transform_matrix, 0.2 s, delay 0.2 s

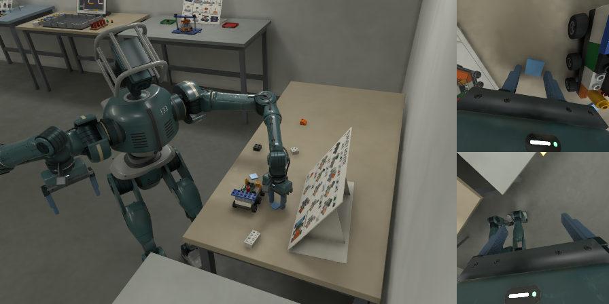R 370 -361 306, 0 0 -100, 0 -100 0, 110. L 521 287 12, 0 0 -100, -99 -13 0, 46. Base. Camera 1295 -411 996, -69 44 -58, 58 81 -7
right matrix: 1.000 0.000 0.000 0.370 0.000 -1.000 0.000 -0.361 0.000 0.000 -1.000 0.306; gripper: 0.110
left matrix: 0.128 -0.992 0.001 0.521 -0.992 -0.128 0.000 0.287 0.000 -0.001 -1.000 0.012; gripper: 0.046
base: 0.000 0.000 0.000

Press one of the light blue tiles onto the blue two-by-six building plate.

right matrix: 1.000 0.000 0.000 0.369 0.000 -1.000 0.000 -0.361 0.000 0.000 -1.000 0.306
left matrix: 0.128 -0.992 0.002 0.521 -0.992 -0.128 0.000 0.287 0.000 -0.002 -1.000 0.012; gripper: 0.006
